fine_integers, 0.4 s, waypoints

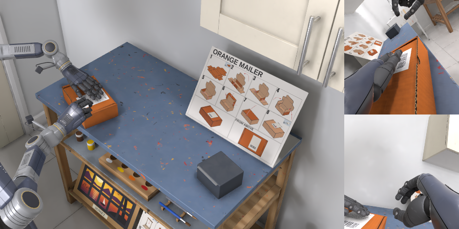R 533 -122 920, 81 41 -42, 52 -18 83, 15, tips 16 32 124, 24 62 125, 6 62 125, -10 40 66, -21 39 59. L 595 54 811, 8 -29 -95, -27 92 -30, 29, tips 56 -104 74, 27 -144 97, 4 -152 104, -18 -145 98, -40 -123 85. Base. Camera 57 -1329 2039, 43 60 -68, 81 -58 0
53301,-12237,91950,16346,17277,14258,1523,1564,3163,12392,2356,6197,12528,616,6175,12507,-968,4008,6564,-2141,3863,5945,59463,5374,81113,-4372,30331,-4652,2910,5590,-10396,7422,2691,-14370,9682,419,-15242,10360,-1779,-14484,9787,-4003,-12307,8534,0,0,0

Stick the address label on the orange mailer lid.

53174,-12180,92024,16327,17278,14246,1486,1547,3151,12396,2352,6203,12546,615,6125,12505,-975,4028,6524,-2099,3909,5919,54555,5582,81215,-4365,30181,-5186,2853,5607,-10420,7440,2710,-14364,9667,419,-15392,10123,-1778,-14439,9730,-3989,-12250,8587,-1,4,2
